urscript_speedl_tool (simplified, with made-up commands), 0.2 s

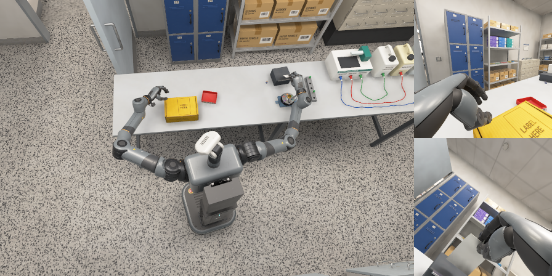R 637 1561 1107, -18 53 83, -11 -85 52, 0, tips 17 39 122, 24 52 124, 6 51 124, -14 43 57. L -224 1575 949, 67 72 19, -8 32 -94, 26, tips 17 -25 124, 25 -68 124, 6 -68 124, -13 -40 67. Base. Camera 2639, 3 93 38, 100 -3 0

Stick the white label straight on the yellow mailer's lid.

right: speedl(in_tool([-0.003, 0.031, -0.026, -0.06, 0.01, 0.01]), a=5)
right: rq_move(255)
right: set_thumb([0.000, 0.000, 0.000])
right: set_index([0.000, 0.000, 0.000])
right: set_middle([0.000, 0.000, 0.000])
right: set_ring([0.000, 0.000, 0.000])
left: speedl(in_tool([0.000, 0.000, 0.000, 0.00, 0.00, 0.00]), a=5)
left: rq_move(187)
left: set_thumb([0.000, 0.000, 0.000])
left: set_index([0.000, 0.000, 0.000])
left: set_middle([0.000, 0.000, 0.000])
left: set_ring([0.000, 0.000, 0.000])
set_base([0.000, 0.000, 0.00])
